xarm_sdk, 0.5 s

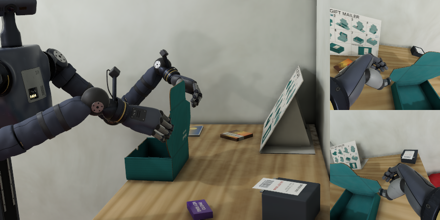R 633 -213 198, 8 78 -62, 99 -11 -1, 29, tips 15 25 124, 21 69 125, 4 69 125, -12 69 121, -28 71 109. L 632 189 195, 10 -76 -64, -99 -14 1, 26, tips 15 -27 124, 21 -68 125, 4 -69 125, -12 -69 121, -27 -71 109. Base. Camera 975 -1390 510, -26 94 -21, 97 25 -6
right.set_servo_cartesian([633.1, -213.1, 197.7, -179.4, -51.9, 83.4])
right.set_gripper_position(256)
right.move_thumb(14.8, 25.0, 124.5)
right.move_index(20.8, 69.1, 125.2)
right.move_middle(3.9, 68.7, 125.1)
right.move_ring(-12.1, 68.9, 121.3)
right.move_little(-27.6, 71.2, 109.1)
left.set_servo_cartesian([632.4, 189.0, 195.3, 179.2, -50.1, -81.5])
left.set_gripper_position(233)
left.move_thumb(15.4, -27.2, 124.1)
left.move_index(21.0, -67.6, 125.4)
left.move_middle(4.3, -69.4, 124.9)
left.move_ring(-12.3, -69.3, 121.3)
left.move_little(-27.3, -71.4, 109.1)
base.move(0.0, 0.0, 0.0)

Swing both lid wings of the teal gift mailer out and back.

right.set_servo_cartesian([642.1, -211.0, 199.5, -179.8, -54.1, 89.0])
right.set_gripper_position(244)
right.move_thumb(14.7, 25.4, 124.7)
right.move_index(20.8, 68.1, 125.2)
right.move_middle(3.9, 67.7, 125.1)
right.move_ring(-12.1, 68.8, 121.4)
right.move_little(-27.4, 71.9, 109.0)
left.set_servo_cartesian([647.3, 183.3, 199.4, 179.7, -53.9, -90.7])
left.set_gripper_position(249)
left.move_thumb(15.2, -25.2, 123.9)
left.move_index(21.0, -68.4, 124.6)
left.move_middle(4.4, -69.3, 124.9)
left.move_ring(-12.3, -68.9, 121.4)
left.move_little(-28.0, -71.5, 109.1)
